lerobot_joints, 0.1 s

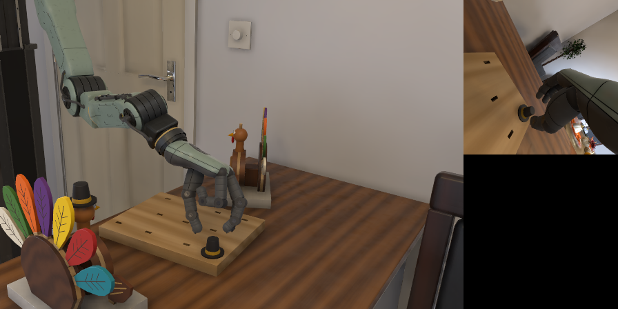R joints 39 36 66 17 -51 -50, 720 -449 84, 19 -38 -91, 98 1 20, 44, tips 19 25 149, 31 88 150, 8 88 150, -14 48 79. Torso joints 635. Camera 925 -1183 477, -22 92 -32, 97 24 4
{"j1.pos": 38.8, "j2.pos": 35.5, "j3.pos": 66.3, "j4.pos": 17.5, "j5.pos": -51.4, "j6.pos": -49.6, "grip.pos": 38, "thumb_x.pos": 19.2, "thumb_y.pos": 24.5, "thumb_z.pos": 148.6, "index_x.pos": 31.2, "index_y.pos": 87.9, "index_z.pos": 149.8, "middle_x.pos": 8.0, "middle_y.pos": 87.8, "middle_z.pos": 150.0, "ring_x.pos": -13.7, "ring_y.pos": 48.4, "ring_z.pos": 79.4, "t1.pos": 635.4}

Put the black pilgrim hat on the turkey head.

{"j1.pos": 38.9, "j2.pos": 35.6, "j3.pos": 65.8, "j4.pos": 17.8, "j5.pos": -51.2, "j6.pos": -50.0, "grip.pos": 39, "thumb_x.pos": 19.2, "thumb_y.pos": 24.6, "thumb_z.pos": 148.6, "index_x.pos": 31.2, "index_y.pos": 87.9, "index_z.pos": 149.8, "middle_x.pos": 8.0, "middle_y.pos": 88.4, "middle_z.pos": 149.9, "ring_x.pos": -13.7, "ring_y.pos": 48.4, "ring_z.pos": 79.1, "t1.pos": 635.4}
